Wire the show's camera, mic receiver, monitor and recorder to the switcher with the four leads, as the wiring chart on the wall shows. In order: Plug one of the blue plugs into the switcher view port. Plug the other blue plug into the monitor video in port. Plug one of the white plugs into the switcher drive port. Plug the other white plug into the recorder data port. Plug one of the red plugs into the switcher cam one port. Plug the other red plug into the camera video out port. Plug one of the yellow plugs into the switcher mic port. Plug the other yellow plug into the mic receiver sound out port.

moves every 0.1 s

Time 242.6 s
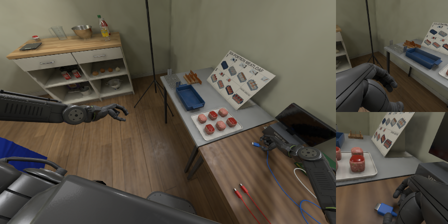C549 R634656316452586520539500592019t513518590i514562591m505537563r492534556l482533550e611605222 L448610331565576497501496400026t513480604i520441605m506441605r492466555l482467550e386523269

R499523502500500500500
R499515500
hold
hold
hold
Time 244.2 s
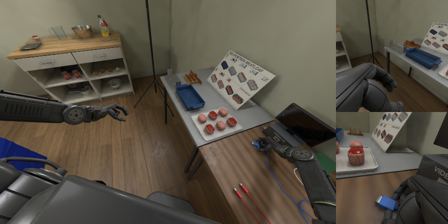C549 R634662317453586520539500592009t515523591i515552592m505537562r492534556l482533550e609607226 L448610331565576497501496400026t513480604i520441605m506441605r492466555l482467550e386523269

Rt500504498i501495498m500500499r500500499l500500499
Rt500508497i501492496m500500497r500500497l501500498
Rt501511496i502489495
Rm500500497l501500498
Rm500500497r500500498l501500498
Rr500500498
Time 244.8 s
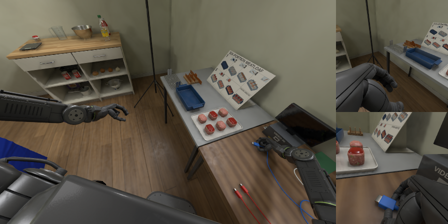C549 R634662317453586520539500592008t515524591i515552592m505537558r492533552l483533547e609607225 L448610331565576497501496400026t513480604i520441605m506441605r492466555l482467550e386523269

Rm500500497r500500498l500500498
hold
Rm500500498r500500498l500500498
Rm500500498r500500498
R499499499
R500491499500503500500
R500482498500507500500m500501498r500501499l500501499
R500476497499515500500t500507497i501492496
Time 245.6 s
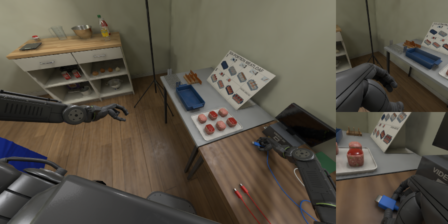C549 R634661317453586521541500591008t515524591i515552592m505537554r492533549l482533544e609607223 L448610331565576497501496400026t513480604i520441605m506441605r492466555l482467550e386523269

R499476496499522500500t500504498i501495497
R496477496499529500500t499505498i501494497r500501499l500501499
R495477497499534500500t500506497i502492496
R494476497500538500500t500507497
R495475497500540500500t500508496i501490495r499501499
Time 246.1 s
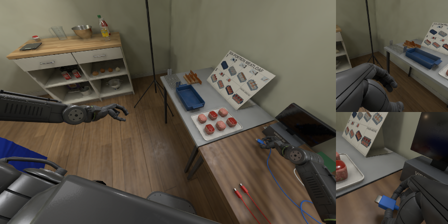C549 R633652316464587534571502570009t515524591i516552592m505538552r492535548l482535543e610606213 L448610331565576497501496400026t513480604i520441605m506441605r492466555l482467550e386523269

R496476495500540499500t500509496i501489495
R496476494499539499500i502489494
R496478493499536499500t501510496r500501500
R496480493500532499500
R497486494500522500500
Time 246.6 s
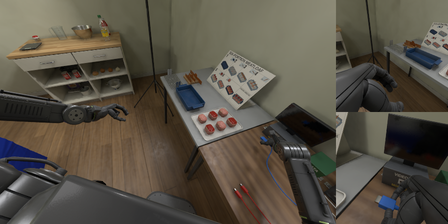C549 R632644315483587546595502532008t515524591i515552592m505538552r491536547l482535543e600616214 L448610331565576497501496400026t513480604i520441605m506441605r492466555l482467550e386523269

R498492496500513500500
R499497498
Rt501507497i501492496
Rt500504498i500494497
hold
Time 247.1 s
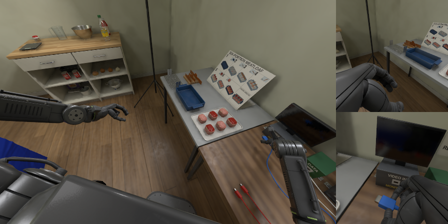C549 R632641314491587548599502516009t515524591i515552592m505538552r492536547l482535543e597617215 L448610331565576497501496400026t513480604i520441605m506441605r492466555l482467550e386523269

Rm500500501
hold
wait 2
R501499498 B501501500
R501499497 B502502500
R501499496
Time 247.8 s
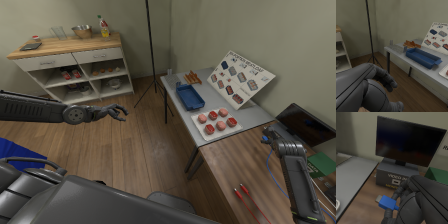C549 R632641314490587548599502517009t515524591i515552592m505538553r492536547l482535543e597617215 L448610331565576497501496400026t513480604i520441605m506441605r492466555l482467550e386523270

R501500496 B502502500
R502500494 B503503500
R503500494 B504503500
R503499494 B504503500
R504499493 B504504500
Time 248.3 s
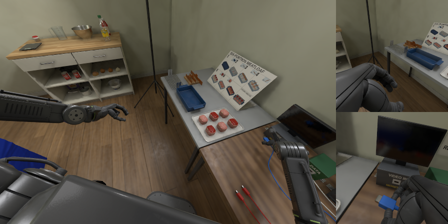C549 R633641312490587548599502517009t515524591i515552592m505538553r492536547l482535543e598617214 L448610331565576497501496400026t513480604i520441605m506441605r492466555l482467550e386523269

R504499491 B504505500
R504499490 B505505500
R504499490 B506505500
R505500490 B506505500
R506500490 B506506500
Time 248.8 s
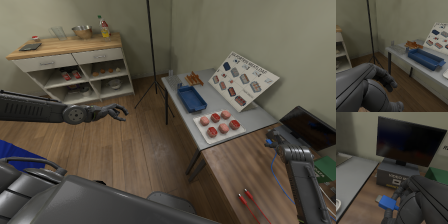C549 R635641309490587548599502517009t515524591i515552592m505538553r492536547l482535543e598617211 L448610331565576497501496400026t513480604i520441605m506441605r492466555l482467550e386523269

R506500488 B507507500
R506499487 B507507500
R506499487 B508507500
R506499486 B508507500
R507500486 B508508500
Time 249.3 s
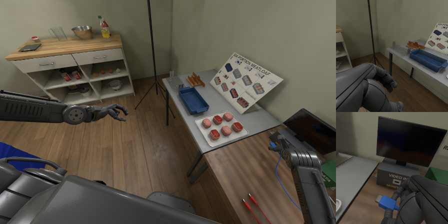C549 R637641304490587548599502517009t515524591i515552592m505538553r492536547l482535543e599616206 L448610331565576497501496400026t513480604i520441605m506441605r492466555l482467550e386523269

R508500485 B508508500
R508499484 B509508500
R508499483 B510509500
R508500483 B510510500
R508500483 B510510500
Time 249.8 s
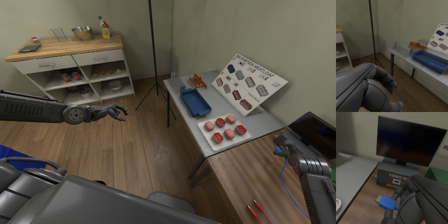C549 R640641298490587548599502517009t515524591i515552592m505538553r492536547l482535543e599614201 L448610331565576497501496400026t513480604i520441605m506441605r492466555l482467550e386523270

R508499483 B510509500
R509499481 B511510500
R510500481 B511510500
R510500481 B511510500
R509499481e503491484 B512511500
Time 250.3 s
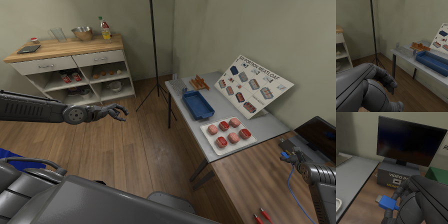C549 R643641291490587548599502517009t515524591i515552592m505538553r492536547l482535543e599612195 L448610331565576497501496400026t513480604i520441605m506441605r492466555l482467550e386523269

R510499480 B512511500
R510499480 B512511500
R510500479 B512511500
R510500478 B512512500
R510499479 B512512500
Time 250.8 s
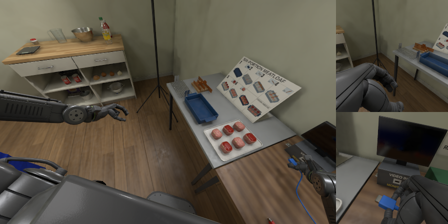C549 R647642284490587548599502517009t515524591i515552592m505538553r492536547l482535543e599609189 L448610331565576497501496400026t513480604i520441605m506441605r492466555l482467550e386523270

R511499478 B513512500
R511499478 B513512500
R511500478 B513512500
R511500478 B513512500
R511499477 B513512500
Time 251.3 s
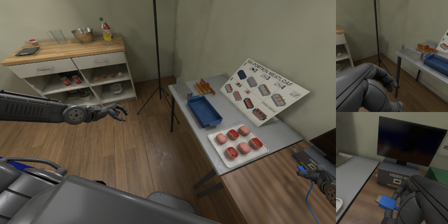C549 R651641276490587548599502517009t515524591i515552592m505538553r492536547l482535543e598606184 L448610331565576497501496400026t513480604i520441605m506441605r492466555l482467550e386523270

R511500477 B513512500
R511499477 B513512500
R511499477 B513513500
R511500478 B513513499
R511499478e500489486 B514512499
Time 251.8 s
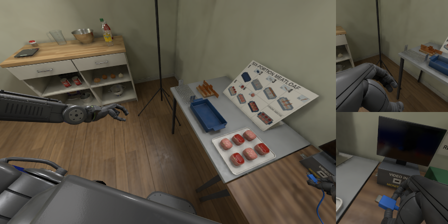C549 R656642267490587548599502517009t515524591i515552592m505538553r492536547l482535543e597603177 L448610331565576497501496400026t513480604i520441605m506441605r492466555l482467550e386524270

R511499478 B514512500
R512500477 B513512500
R512500477 B513512500
R511499477 B513512500
R511499478 B513513500
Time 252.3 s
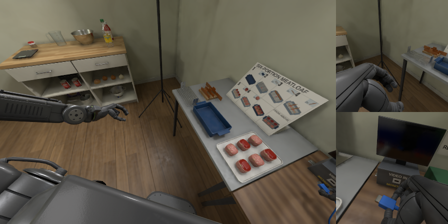C549 R661641259490587548599502517009t515524591i515552592m505538553r492536547l482535543e597599173 L448610331565576497501496400026t513480604i520441605m506441605r492466555l482467550e386523270

R511499478 B513513500
R510499478 B513512500
R511500478 B513511500
R511500478 B512511500
R511500479 B512512500
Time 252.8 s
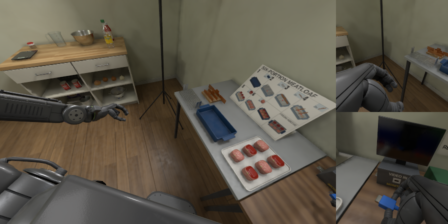C549 R665641250490587548599502517009t515524591i515552592m505538553r492536547l482535543e596596169 L448610331565576497501496400026t513480604i520441605m506441605r492466555l482467550e386523270

R510499479 B512512500
R510499479 B512511500
R510499480 B512511500
R510500480e502488493 B512511500
R510500481 B511510500
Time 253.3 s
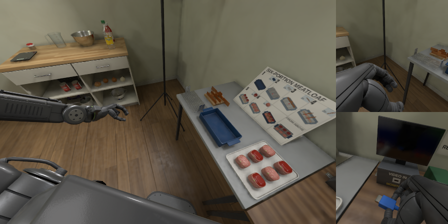C549 R669641242490587548599502517009t515524591i515552592m505538553r492536547l482535543e596593166 L448610331565576497501496400026t513480604i520441605m506441605r492466555l482467550e386523270

R509500481 B510510500
R509500481 B510510500
R509499481 B511510500
R508499483 B511509500
R508500484 B510509500
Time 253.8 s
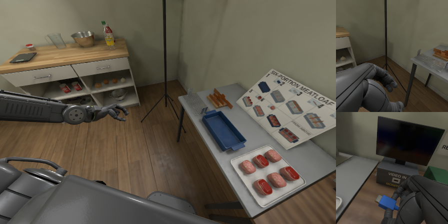C549 R673641235490587548599502517009t515524591i515552592m505538553r492536547l482535543e597589164 L448610331565576497501496400026t513480604i520441605m506441605r492466555l482467550e386523270

R508500484 B509509500
R508499484 B509509500
R508499484 B509508500
R507499485 B508508500
R507500486 B508508500
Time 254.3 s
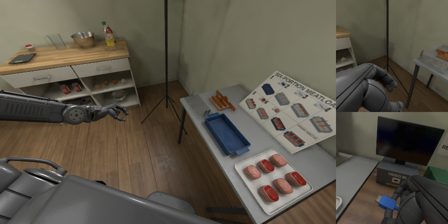C549 R676641229490587548599502517009t515524591i515552592m505538553r492536547l482535543e597588163 L448610331565576497501496400026t513480604i520441605m506441605r492466555l482467550e386523270

R506500487 B508507500
R506499487 B507506500
R506500488 B506506500
R506500488 B506506500
R505500489 B506506500
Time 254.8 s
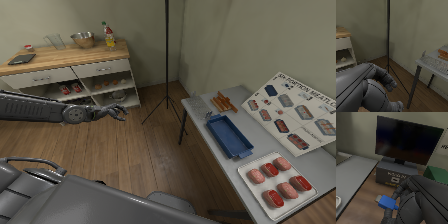C549 R678641225490587548599502517009t515524591i515552592m505538553r492536547l482535543e597587163 L448610331565576497501496400026t513480604i520441605m506441605r492466555l482467550e386523270

R504499491 B506505500
R504499492 B505505500
R504500492 B505504500
R504500492 B504504500
R503500493e502497499 B504504500
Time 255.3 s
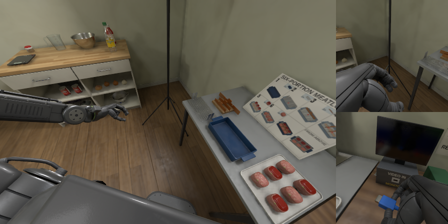C549 R680641222490587548599502517009t515524591i515552592m505538553r492536547l482535543e597587163 L448610331565576497501496400026t513480604i520441605m506441605r492466555l482467550e386523270

R503499493 B503503500
R502499494 B503502500
R502499495 B502502500
R502500496 B502502500
hold
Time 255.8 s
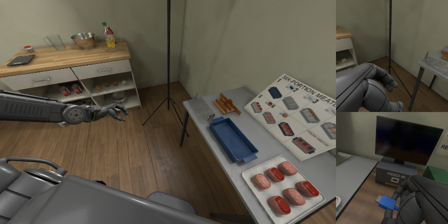C549 R681641219490587548599502517009t515524591i515552592m505538553r492536547l482535543e597586162 L448610331565576497501496400026t513480604i520441605m506441605r492466555l482467550e386523270

B501501500
R500500498
hold
hold
hold
hold
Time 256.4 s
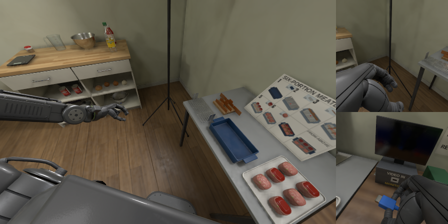C549 R681641219490587548599502517009t515524591i515552592m505538553r492536547l482535543e597586162 L448610331565576497501496400026t513480604i520441605m506441605r492466555l482467550e386523270

R507495502500503500500e504504505
R515492505500507500500e505507509
R519490506499514500500e504514513
R518492506499522500500e501518513
R516496506498529500500
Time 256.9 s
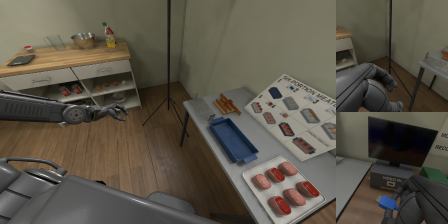C549 R685639220494588548600502508009t515524591i515552592m505538553r492536547l482535543e598590165 L448610331565576497501496400026t513480604i520441605m506441605r492466555l482467550e386523270

R515500505498534499500t500505498i502492496
R514504505498538499500t500506497i502491495
R512508504498540498500t500507497i502490495m500500499
R509512504498541498500t500509496i502489494
R506515504497541498500
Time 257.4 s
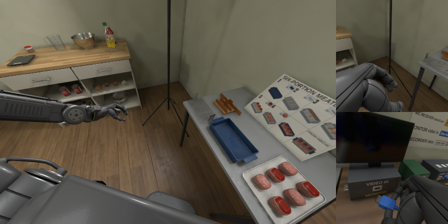C549 R692641222518589542591502458008t515524591i516552592m505538553r492536547l482535543e598600174 L448610331565576497501496400026t513480604i520441605m506441605r492466555l482467550e386523270

R504517504497541499500
R502518504497541499500e508522543
R502518504498539499500
R503518504498537499500
R506517505498532499500
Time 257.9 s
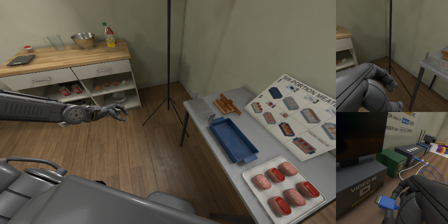C549 R694648223537590525556499417008t514524590i517552592m505538552r492536547l482535543e600609190 L448610331565576497501496400026t513480604i520441605m506441605r492466555l482467550e386523270

R509516506498527500500
R513513506498518500500
R516508506
R513504504
hold
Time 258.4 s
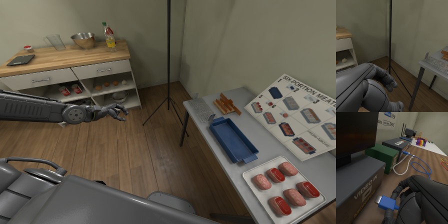C549 R699653225542590513535498406008t514524591i517552592m505538552r492536547l482535543e606608204 L448610331565576497501496400026t513480604i520441605m506441605r492466555l482467550e386523269

Rt502509496
Rt502506498i500491496
Rt501503499i499494497
hold
Rm500500501
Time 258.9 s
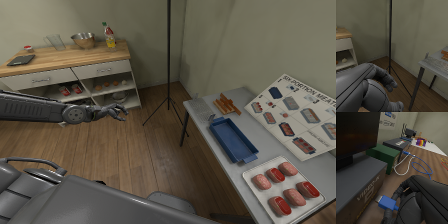C549 R700654225542590513534497406009t515524591i515552592m505538552r492536547l482535543e607608205 L448610331565576497501496400026t513480604i520441605m506441605r492466555l482467550e386523269

hold
R501499499
R504500500498501501500
R507500501
R508500502498501501500
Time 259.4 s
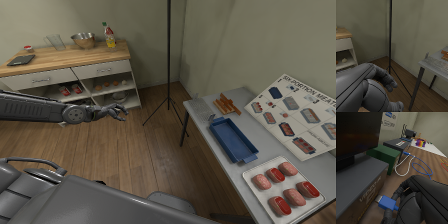C549 R702654225541590511534496406009t515524591i515552592m505538553r492536547l482535543e608607207 L448610331565576497501496400026t513480604i520441605m506441605r492466555l482467550e386523269

R507500502
hold
hold
R500499499
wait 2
R501499500501499499500
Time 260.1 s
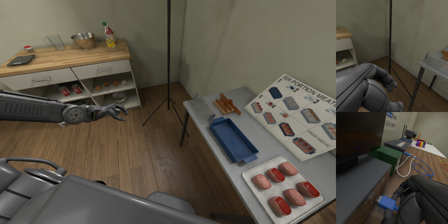C549 R703654226541591511534496406009t515524591i515552592m505538553r492536547l482535543e610606209 L448610331565576497501496400026t513480604i520441605m506441605r492466555l482467550e386523269

R503499500502498498500
R504499501
R504499501
R503499501
hold
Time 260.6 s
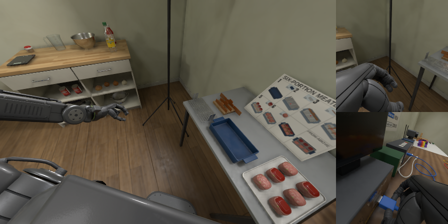C549 R705654226542590513535497406009t515524591i515552592m505538553r492536547l482535543e610606209 L448610331565576497501496400026t513480604i520441605m506441605r492466555l482467550e386523269

Rt500505498i501493497
Rt501506497i502492496
Rt501507497i502491495m500500499
Rt501508497i502490495
R501500500t501512495i502487493
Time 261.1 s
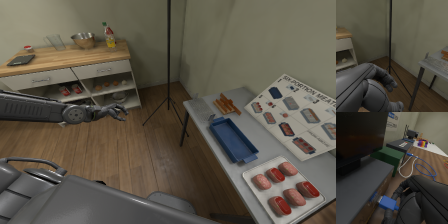C549 R705654226543590513535497406009t515524591i515552592m505538553r492536547l482535543e610606210 L448610331565576497501496400026t513480604i520441605m506441605r492466555l482467550e386523270

R503499501t503520490i504481487m500500501
R504499501t504525485i506477482
R506499502
R507499503t504526484i506476481
R508499503m500500499
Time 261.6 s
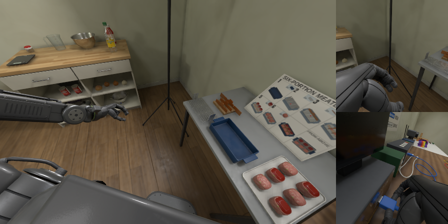C549 R706654227542590513535497406008t514524591i515552592m505538554r492536547l482535543e612605211 L448610331566575497501496400026t513480604i520441605m506441605r492466555l482467550e387523270

R508498504
R509498504
R509498504
R507499503
hold
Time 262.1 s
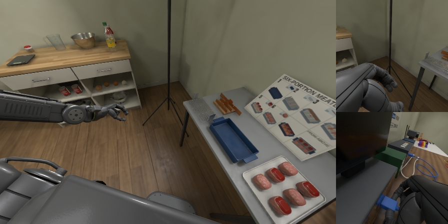C549 R708654227542590513535497406008t513525591i515552592m505538553r492536547l482535543e613604213 L448610331566575497501496400026t513480604i520441605m506441605r492466555l482467550e387523270

hold
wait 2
R504499501
R501500499
R500500498
R498500497
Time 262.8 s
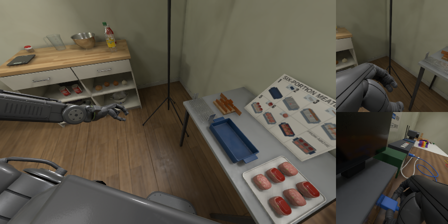C549 R707654227543590513535497406008t513525591i515552592m505538553r492536547l482535543e612604212 L448610331565576497501496400026t513480604i520441605m506441605r492466555l482467550e386523269

R497500497
R497500497
R497500498
Rt503526483i505476482
hold
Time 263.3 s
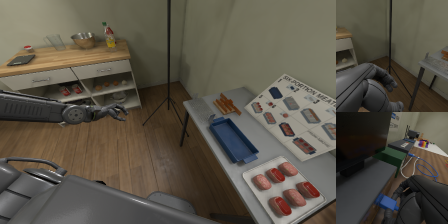C549 R706654226543590513535497407008t515524591i515552592m505538553r492536547l482535543e611605211 L448610331565576497501496400026t513480604i520441605m506441605r492466555l482467550e386523269

hold
R501499499t502522487i504480486
R503499499t500509496i501491496
Rt500499500i499500500
Rt501498500i500501500
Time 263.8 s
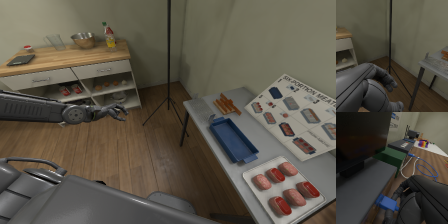C549 R707653227542590513535497406009t514524591i515552593m505538553r492536547l482535543e612604211 L448610331565576497501496400026t513480604i520441605m506441605r492466555l482467550e386523269

R501500499t501498500i500502500
R500500499t501498500i501502500
Rt500498500
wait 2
R499499499t500501499i499501499m500500501r500499501l500500501
Rt500502499m500499505r500499504l501498502
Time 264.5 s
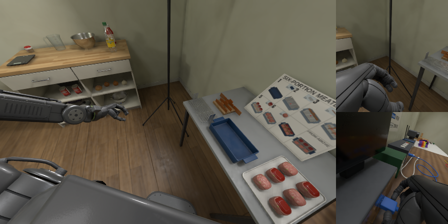C549 R707654227542590513535497406013t515521591i515555592m505538553r492535548l482535543e612604212 L448610331565576497501496400026t513480604i520441605m506441605r492466555l482467550e386523269

Rm500498506r500499503l500498504
R499496499t500502500m500499506l500499503
R496482499r500500502l500500503
R494465498501498500500e499498479
R491448496501492500500
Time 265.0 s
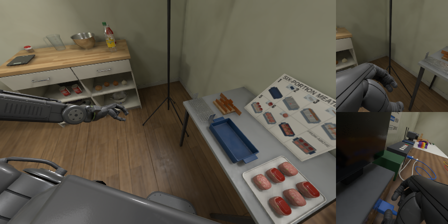C549 R706648226542590513536497407011t515523591i515555592m505537560r492535552l482533548e611604209 L448610331565576497501496400026t513480604i520441605m506441605r492466555l482467550e386523269

R489438498503484500500m500500501r500500502l500500501e486511477
R481436503503478501500m500500502l500500501e468534515
R472440507504474501500l500500501e457546556
R459453512503472500500r500500501l501500501e450544583
R449467518503471500500r500500501e449530599
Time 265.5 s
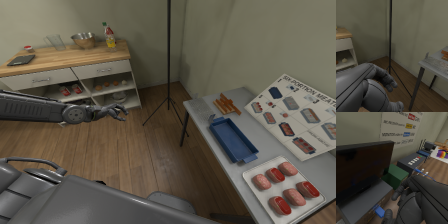C549 R696625231534589531563503423010t515523591i515556592m505536562r492535554l482533549e600615216 L448610331565576497501496400026t513480604i520441605m506441605r492466555l482467550e386523269

R443479525503469500500e451510609
R440486530504467501500r500499501l500500501e457484622
R439490534504465501500e467449633
R439492537504463501500e481408635
R439494539504462501500e498367620
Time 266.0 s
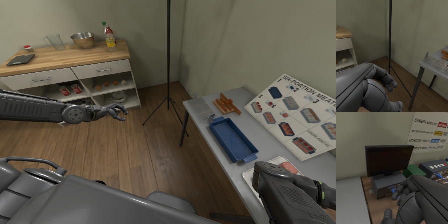C549 R674619242517586548591506458010t515523591i515556592m505536562r492534555l482533550e585608262 L448610331565576497501496400026t513480604i520441605m506441605r492466555l482467550e386523269

R438495542504461502500e513341588
R438495544504460503500e522335550
R437494545504459503500e525345515
R438492545505458503500e523368491
R438491545506458502500e519393477
